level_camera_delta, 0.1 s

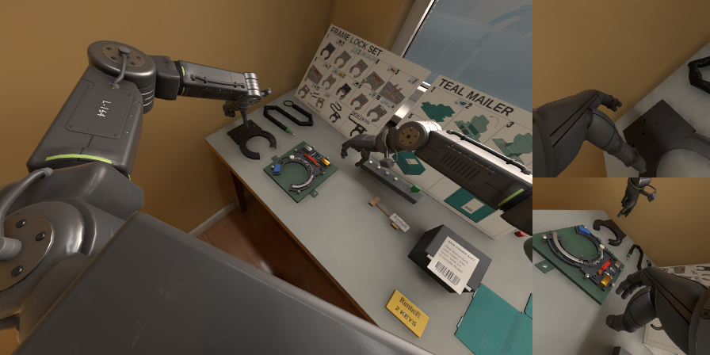R 278 503 391, 0 100 2, -66 -1 75, 36, tips 13 15 105, 20 64 106, 5 64 106, -8 34 55, -18 33 50. L -105 504 584, 0 100 0, 65 0 -76, 81, tips 13 11 103, 20 -89 104, 5 -90 105, -9 -34 55, -18 -33 50. Base. Camera 1368, 0 84 54, 100 0 0

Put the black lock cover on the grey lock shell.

R500500500500500500501t500500500i500500500m500499500r500500499l500500500 L499537502500500501500t500500500i500500500m500500500r500500501l500500500 B500500500
